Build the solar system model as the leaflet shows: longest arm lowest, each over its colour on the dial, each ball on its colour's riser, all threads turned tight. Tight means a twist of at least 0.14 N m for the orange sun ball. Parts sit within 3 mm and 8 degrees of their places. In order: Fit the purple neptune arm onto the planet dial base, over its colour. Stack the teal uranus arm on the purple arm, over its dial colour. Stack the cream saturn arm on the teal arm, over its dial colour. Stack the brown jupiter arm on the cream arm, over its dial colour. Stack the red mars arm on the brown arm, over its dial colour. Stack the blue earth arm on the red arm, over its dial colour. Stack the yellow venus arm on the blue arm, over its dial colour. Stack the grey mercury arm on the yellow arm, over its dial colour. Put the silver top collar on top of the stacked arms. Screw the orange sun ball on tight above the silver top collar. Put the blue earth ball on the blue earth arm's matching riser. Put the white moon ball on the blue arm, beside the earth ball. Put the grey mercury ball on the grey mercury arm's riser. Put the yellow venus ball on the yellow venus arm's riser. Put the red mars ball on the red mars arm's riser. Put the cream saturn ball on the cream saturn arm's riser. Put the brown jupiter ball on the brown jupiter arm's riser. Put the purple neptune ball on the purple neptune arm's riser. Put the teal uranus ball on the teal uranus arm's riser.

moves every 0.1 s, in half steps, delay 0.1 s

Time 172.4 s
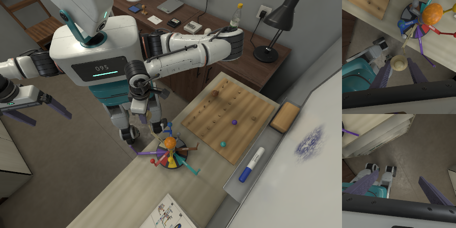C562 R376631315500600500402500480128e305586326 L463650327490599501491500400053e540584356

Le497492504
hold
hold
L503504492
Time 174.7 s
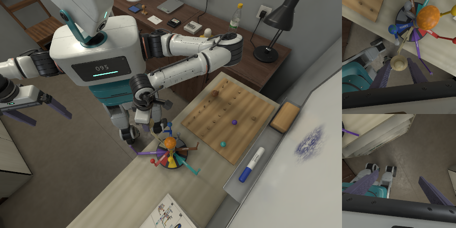C562 R376631315500600500402500480128e305586326 L466657321489599501491500400059e540587354

hold
L500492500
L500474500
L515458503499496498490
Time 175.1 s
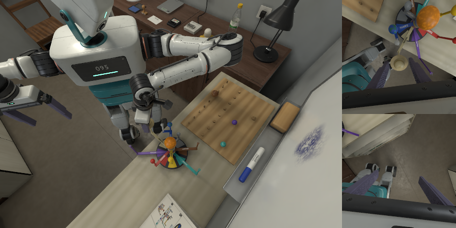C562 R376631315500600500402500480128e305586326 L466656321489599501491500400063e540587354

L541448513500488496500
L568458525502480495500e529490559
L593480535501472493500e546510582
L607500543502468490500e548528590
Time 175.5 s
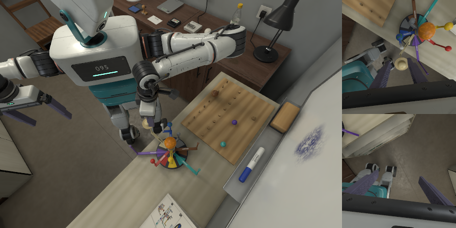C562 R376631315500600500402500480128e305586326 L474646324492600500500500400053e544584362

L608514550502466487500e544538592
L605522553502466487500
L602530557503466489500
L600534560505468488500
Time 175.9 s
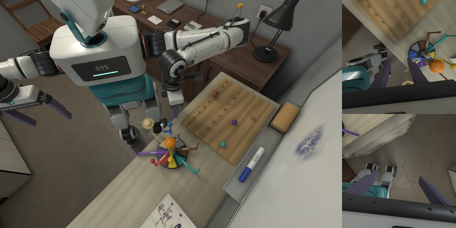C562 R376631315500600500402500480128e305586326 L497648334499600499525499403053e554593384

L599536563505468488500
L595540565506468490500
L592542567506468490500
L589544571508470489500
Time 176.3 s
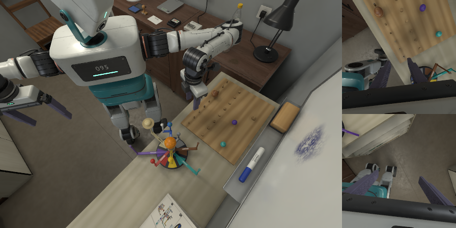C562 R376631315500600500402500480128e305586326 L519656348505600502548500412053e557609406

L586546572508470489500
L582548574507470492500e462534595
L580550578507470492500e455504598
L575552578509472491500e455478587
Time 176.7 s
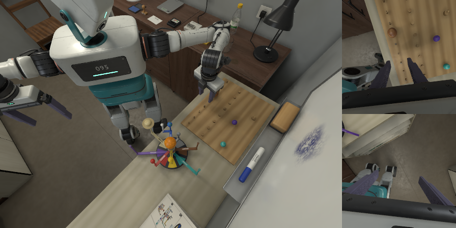C562 R376631315500600500402500480128e305586326 L537667364509599509567501426053e550621428

L569554575507476492500e455462573
L555548561505480493500e464462555
L533536541503488494500
L516522521503494496500
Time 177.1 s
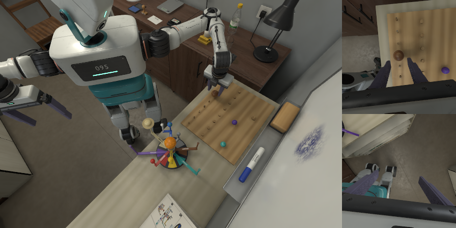C562 R376631315500600500402500480128e305586326 L552678380511598516580501440053e541614444

hold
L503502501
hold
hold
L500506500
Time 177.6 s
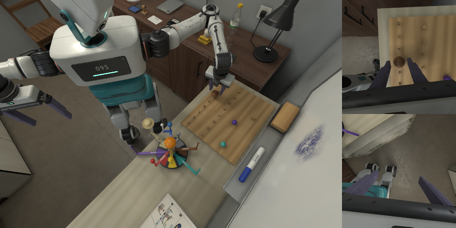C562 R376631315500600500402500480128e305586326 L554681382512598517582500442053e540613446

L500514500
L500526500
L499532498
L499528498
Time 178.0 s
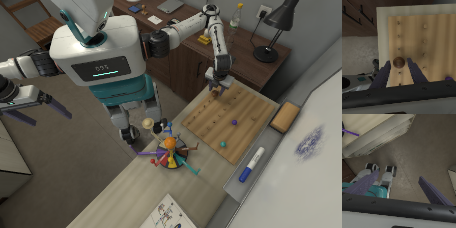C562 R376631315500600500402500480128e305586326 L554684382512598517582500442053e540613446

L500518500498500501460
L500508500498500501460
L500502500500500500460
L500500500
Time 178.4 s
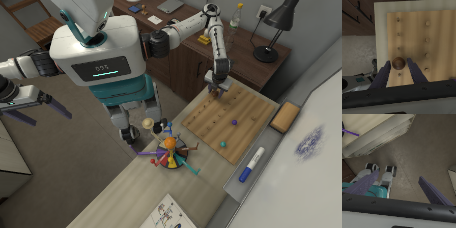C562 R376631315500600500402500480128e305586326 L554688382512598517582500442053e540612445

hold
L500500500500500500490
L500496500500500500490
L500482500500500500490
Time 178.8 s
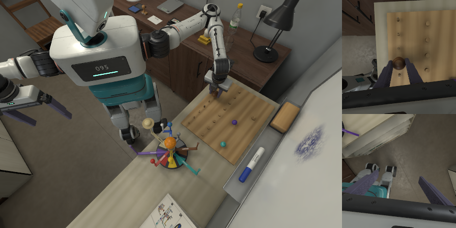C562 R376631315500600500402500480128e305586326 L554688382512598517582500442039e540612445

L496462493
L484442465e523508470
L472430438e545500440
Re502500499 L462432416e558486408
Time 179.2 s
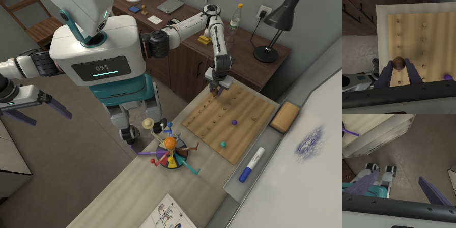C562 R376631315500600500402500480128e305586326 L552680379512598516582500442039e542613443

L455440402e561492384
L451446395
L452450392
L449454391
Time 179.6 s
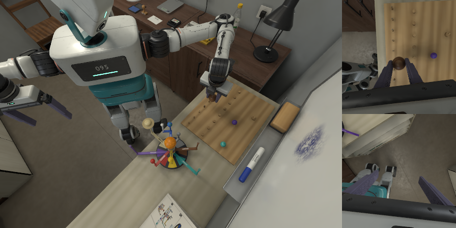C562 R376631315500600500402500480128e305586326 L543666358512598517582500442038e554611419

L449456391
L449460391e495480367
L450462388e484468375
L449464387e472460383
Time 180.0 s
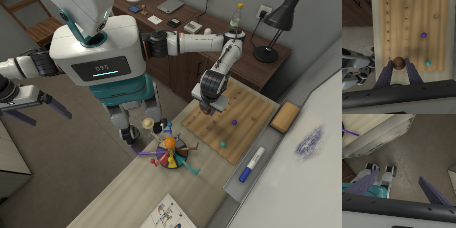C562 R376631315500600500402500480128e305586326 L532656334512598518582501443038e557608388

L447468388e461450392
L448474389e451438404
L455482397e444430419
L466496423e453446446
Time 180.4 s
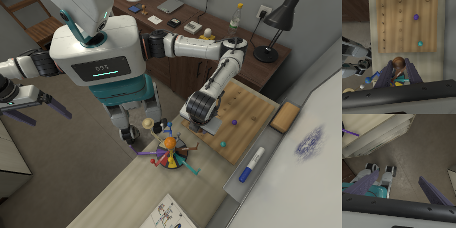C562 R376631315500600500402500480128e305586326 L522650312512598518582501443038e548597362

L481506451
L493506479
L499504494
hold
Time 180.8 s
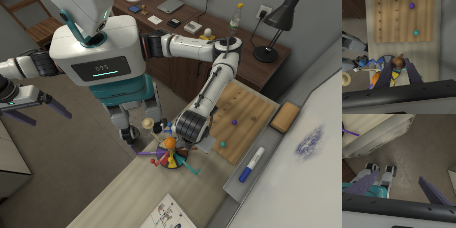C562 R376631315500600500402500480128e305586326 L515649298512598517582500443038e541590353

hold
L509504504
L517508507
L521512509
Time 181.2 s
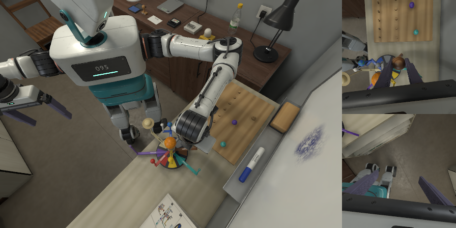C562 R376631315500600500402500480128e305586326 L516649298512598517582500442038e541590353

L521512509
L517510507
L511510503
L505510502
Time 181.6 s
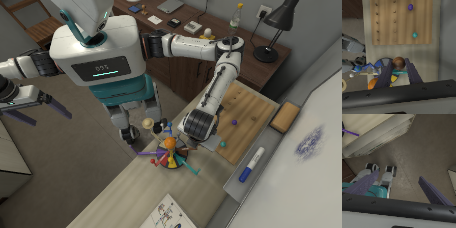C562 R376631315500600500402500480128e305586326 L520652299512598517582500442038e544592356

L501510502
L500510500
L500512500
L500512500
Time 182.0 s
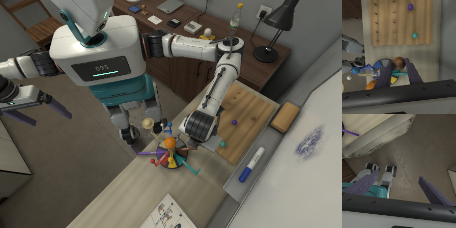C562 R376631315500600500402500480128e305586326 L521654300512598517582500442038e544593357

L500510500
hold
L500502500
hold
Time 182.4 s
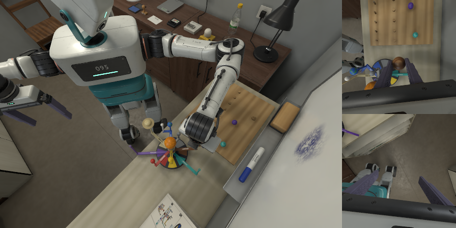C562 R376631315500600500402500480128e305586326 L521656300512598517582500442038e544594357

hold
hold
L500500500500500500512
hold
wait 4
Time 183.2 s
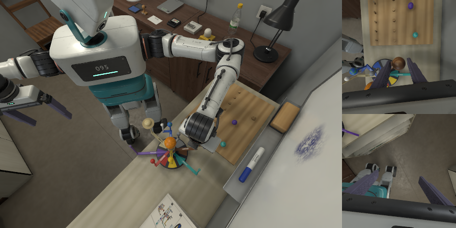C562 R376631315500600500402500480128e305586326 L521656300512598517582500442050e544594357

L500496500
L500482500
L506470506500502500500
L526474527500504500500
L548490549500508500489e530500557
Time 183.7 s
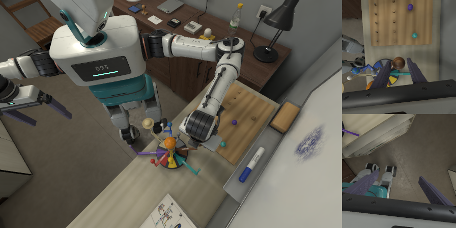C562 R376631315500600500402500480128e305586326 L521653300512598517582500442050e544593357

L569514566500510500500
L581532573500512500500
L586542572500512500500
L587548567502512499500
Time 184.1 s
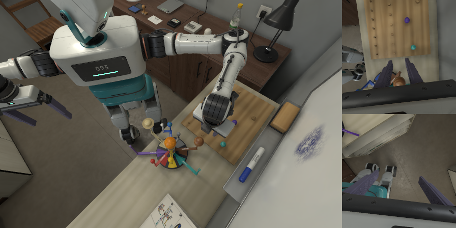C562 R376631315500600500402500480128e305586326 L535655314513598515577500436039e553597373

L587554563502512499500
L589558557502512499500
L590562554502512499500
L587564549500510500500
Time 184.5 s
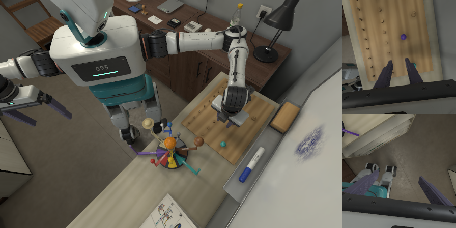C562 R376631315500600500402500480128e305586326 L555666328514598514571500429039e557606392

L583566542499510498500
L571564532499510498500
L546552519
L523534508
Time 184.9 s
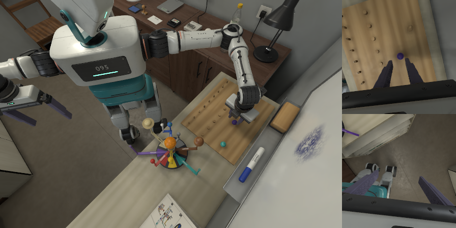C562 R376631315500600500402500480128e305586326 L573681337515598513565500424039e557611403

L508516503
hold
hold
L497506499
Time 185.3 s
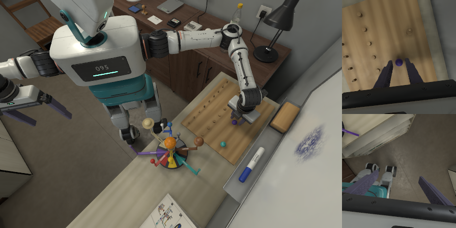C562 R376631315500600500402500480128e305586326 L576686338516598513564500423039e557612404

L497514499500502500500
L497524499
L499530498
L500528500
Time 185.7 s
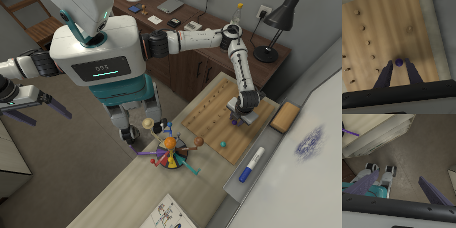C562 R376631315500600500402500480128e305586326 L575690338516598513564500423039e557612403

L500518500500500500461
L500508500
hold
hold
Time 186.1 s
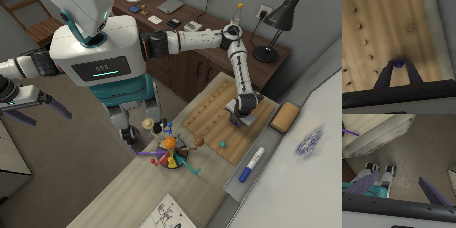C562 R376631315500600500402500480128e305586326 L576693338516598513564500423039e557612403

hold
hold
L497498499
L495484498
L486464494
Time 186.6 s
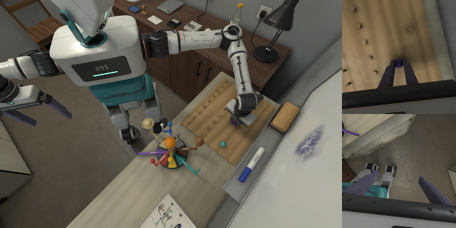C562 R376631315500600500402500480128e305586326 L575693338516598513564500423025e557612403

L458446488
L428432479
L411430472e499480469
L401434471e500474457
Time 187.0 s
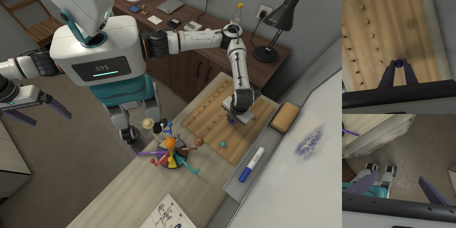C562 R376631315500600500402500480128e305586326 L566682335516598512564499423025e557611402

L396438471e498470449
L396442471
L394444470
L390446467
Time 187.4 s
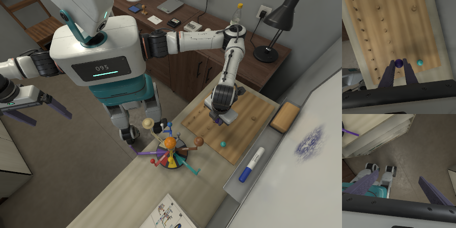C562 R376631315500600500402500480128e305586326 L544668329517598512563499423025e557605391

L390448467
L390452467e470452417
L390454467e461452414
L389456466e455456415
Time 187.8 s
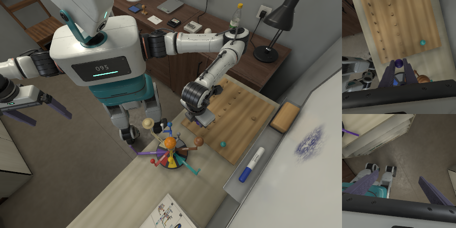C562 R376631315500600500402500480128e305586326 L520656322517598513563499423025e553596374

L387460465e444456414
L385462466e437456418
L385466466e429462422
L385472466e422468426
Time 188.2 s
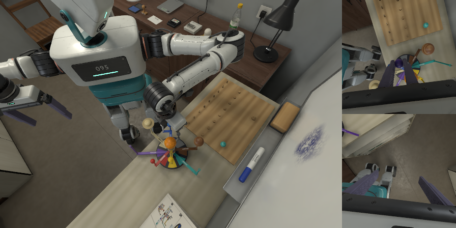C562 R376631315500600500402500480128e305586326 L495647314517598513564500423025e540586355

L385480466e414472430
L385490466e409480435
L391512469e415494441
L406532472e424508450
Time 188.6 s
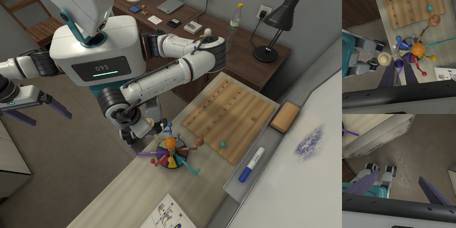C562 R376631315500600500402500480128e305586326 L473642308516598513564500423025e521579339

L442542481
L477540492
L496524497
hold
